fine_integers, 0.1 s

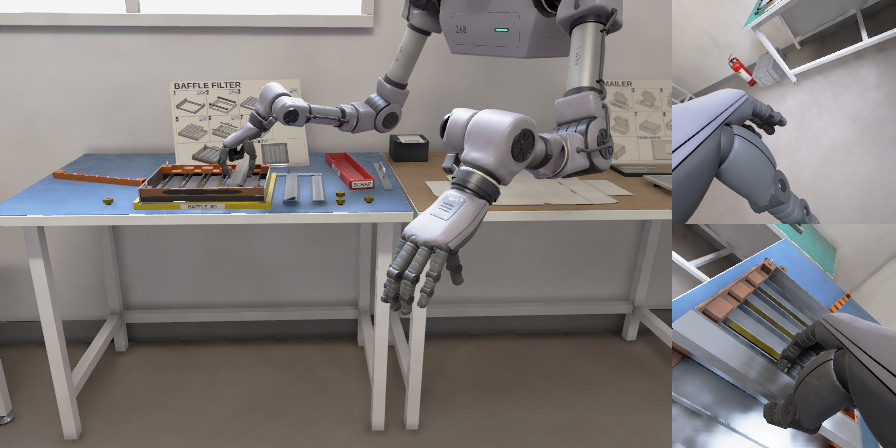R 501 -441 838, 0 0 -100, 87 -50 0, 35, tips 15 21 125, 23 71 125, 5 72 125, -11 40 62, -27 38 56. L 594 425 885, 0 0 -100, -100 0 0, 96, tips 15 12 123, 26 -105 124, 5 -106 125, -16 -106 122, -40 -102 103. Base. Camera 1065 931 1225, -51 -79 -34, -84 54 1
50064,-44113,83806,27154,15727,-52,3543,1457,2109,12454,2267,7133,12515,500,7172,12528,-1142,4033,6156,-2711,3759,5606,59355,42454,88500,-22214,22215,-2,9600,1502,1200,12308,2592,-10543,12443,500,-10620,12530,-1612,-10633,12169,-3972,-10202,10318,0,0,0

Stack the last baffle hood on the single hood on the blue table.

49750,-43937,85606,27146,15730,-56,2051,1569,3404,12229,2169,6360,12449,500,6510,12357,-1142,4033,5856,-2710,3761,5486,59377,42452,88507,-22213,22213,-2,9600,1501,1198,12309,2592,-10543,12444,500,-10619,12530,-1612,-10633,12168,-3972,-10202,10318,-4,2,0
